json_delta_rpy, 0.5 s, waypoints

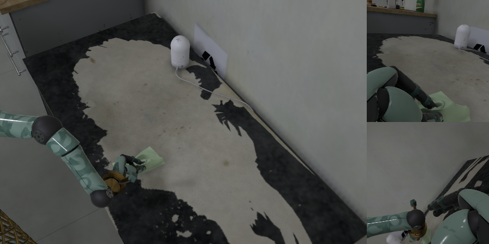R 358 -84 163, -24 96 15, 97 25 -6, 81, tips 13 -10 103, 18 89 104, 3 90 105. L 489 268 48, 58 53 -62, 65 -75 -4, 0, tips 13 -31 104, 14 -44 104, 5 -37 57. Camera 754 -357 1051, -14 63 -77, 97 23 1

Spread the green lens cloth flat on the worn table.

{"right": {"position": {"x": -0.2, "y": 0.1, "z": 0.1}, "rotation": {"roll": -0.1, "pitch": 0.0, "yaw": 0.0}}, "left": {"position": {"x": 20.5, "y": -19.3, "z": -9.9}, "rotation": {"roll": 2.7, "pitch": 2.6, "yaw": -5.0}, "thumb": {"thumb_x": -0.1, "thumb_y": -0.3, "thumb_z": -0.2}, "index": {"index_x": 0.0, "index_y": 0.5, "index_z": -0.6}, "middle": {"middle_x": 0.0, "middle_y": 0.1, "middle_z": 0.0}}}
